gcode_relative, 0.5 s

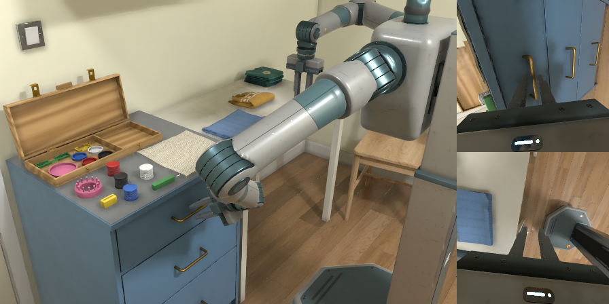R 465 -164 931, 0 0 -100, -100 -6 0, 30. L 503 393 702, 82 0 -58, -58 0 -82, 28. Base. Camera -330 1280 1548, 55 -69 -46, -78 -63 1

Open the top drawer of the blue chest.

T2 G91 G1 X10.3 Y0.1 Z-7.5
